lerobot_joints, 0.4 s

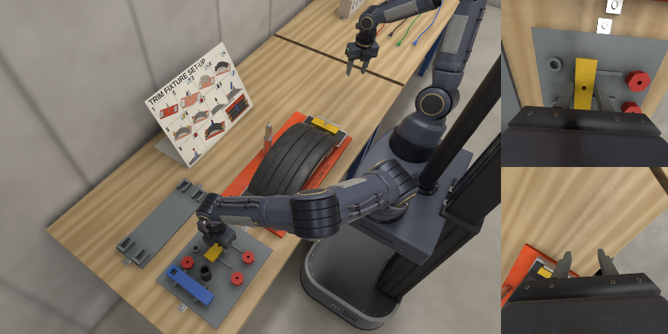R joints 8 12 -5 113 -23 54 -134, 379 -320 172, 0 0 -100, -72 -70 0, 50. L joints 65 44 37 85 -51 55 -100, 414 529 29, 0 0 -100, -100 1 0, 41. Torso joints 580. Base. Camera 66 834 1046, 35 -48 -80, -81 -58 -1
{"right_j1.pos": 8.0, "right_j2.pos": 11.5, "right_j3.pos": -5.0, "right_j4.pos": 112.6, "right_j5.pos": -23.0, "right_j6.pos": 53.7, "right_j7.pos": -133.6, "right_grip.pos": 45, "left_j1.pos": 65.2, "left_j2.pos": 43.7, "left_j3.pos": 37.1, "left_j4.pos": 84.7, "left_j5.pos": -51.0, "left_j6.pos": 55.3, "left_j7.pos": -100.4, "left_grip.pos": 37, "t1.pos": 580.0, "forward.pos": 0.0, "left.pos": 0.0, "turn_left.pos": 0.0}

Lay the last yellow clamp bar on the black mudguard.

{"right_j1.pos": 8.0, "right_j2.pos": 11.5, "right_j3.pos": -5.0, "right_j4.pos": 112.6, "right_j5.pos": -23.0, "right_j6.pos": 53.7, "right_j7.pos": -133.6, "right_grip.pos": 45, "left_j1.pos": 65.0, "left_j2.pos": 43.8, "left_j3.pos": 36.9, "left_j4.pos": 84.6, "left_j5.pos": -51.1, "left_j6.pos": 55.5, "left_j7.pos": -100.3, "left_grip.pos": 1, "t1.pos": 580.0, "forward.pos": -0.1, "left.pos": 0.1, "turn_left.pos": 0.0}
